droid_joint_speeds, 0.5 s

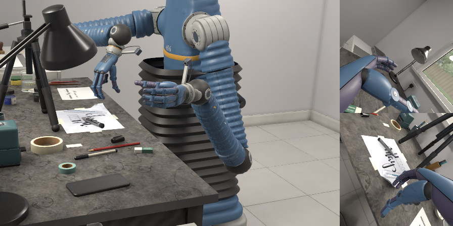R joints 89 12 -84 129 55 -99 87, 435 166 60, -13 -6 -99, 90 42 -14, 70, tips 15 -1 143, 24 84 142, 6 84 143, -9 31 70. L joints -2 15 52 139 28 -44 95, 476 655 197, 98 -14 13, -14 -99 0, 116, tips 15 27 139, 23 -111 142, 6 -111 142, -11 -111 137. Torso joints 221. Camera 947 1958 533, -38 -88 -28, -92 39 4

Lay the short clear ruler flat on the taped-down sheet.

[0.03, 0.06, -0.03, -0.02, -0.15, 0.19, -0.27, 0.49, 0.000, 0.015, 0.003, -0.001, -0.014, 0.001, 0.000, -0.016, 0.001, 0.000, 0.000, 0.000, 0.00, 0.00, 0.00, 0.00, 0.00, 0.00, 0.00, 0.00, 0.000, 0.000, 0.000, 0.000, 0.000, 0.000, 0.000, 0.000, 0.000, 0.000, 0.000, 0.000, 0.000]
